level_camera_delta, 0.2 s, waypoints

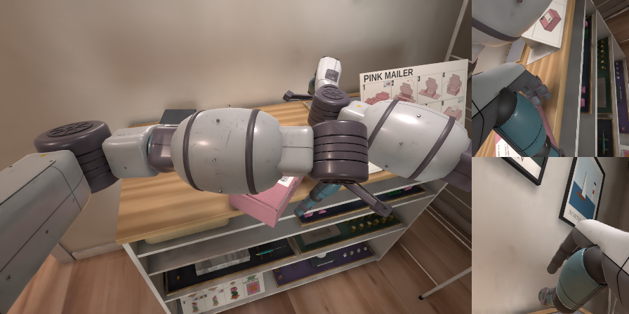R 263 307 738, 7 57 82, 40 -77 50, 14, tips 21 34 153, 23 83 155, 9 54 93. L 189 442 371, -22 96 15, -62 -3 -78, 104, tips 21 4 154, 30 -120 155, 6 -120 155. Base. Head 4 41. Camera 511, 0 66 76, 100 0 0

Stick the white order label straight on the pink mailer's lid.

R499500500500499500501t500499500i500500500m500500500 L494543503500500500515t500512497i500488497m500487499 B500500500 E505500
